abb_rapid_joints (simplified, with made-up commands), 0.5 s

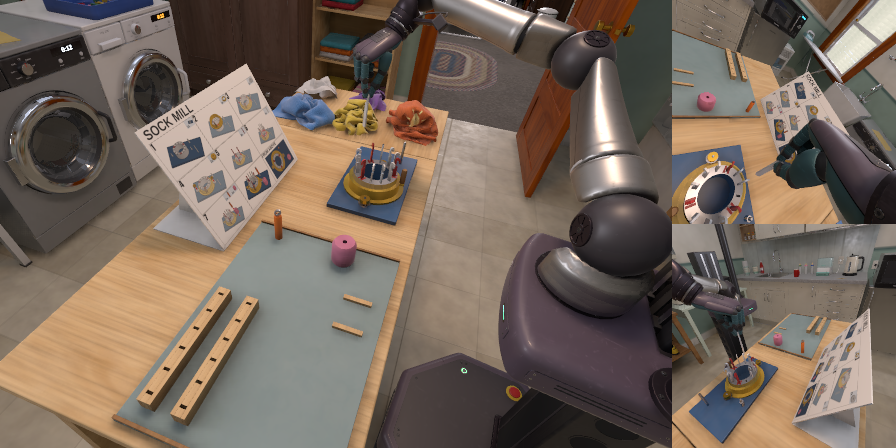R joints 71 67 85 55 -31 83 -68, 561 -290 279, 4 5 -100, 60 80 6, 0, tips 16 39 124, 16 53 126, 6 45 63, -10 43 56, -22 42 51. Torso joints 618. Base. Camera 286 516 624, 28 -69 -67, -90 -43 7
MoveAbsJ [71.4,67.4,84.9,55.4,-30.9,83.1,-68.0], v10, fine, tool0;
g_MoveTo 0.0;
Set_thumb [16.0,39.2,124.4];
Set_index [16.3,53.4,125.9];
Set_middle [6.3,45.3,62.6];
Set_ring [-9.7,42.7,55.8];
Set_little [-21.8,41.8,50.7];
Set_torso [617.8];
Set_base [0.0,0.0,0.0];

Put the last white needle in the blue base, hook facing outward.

MoveAbsJ [68.9,77.0,79.7,50.3,-33.6,84.2,-82.1], v300, fine, tool0;
Set_thumb [18.0,48.7,121.4];
Set_index [18.5,43.3,122.0];
Set_middle [6.3,44.5,63.0];
Set_ring [-9.8,43.0,55.8];
Set_little [-21.1,41.0,51.3];
Set_base [0.0,0.1,0.0];
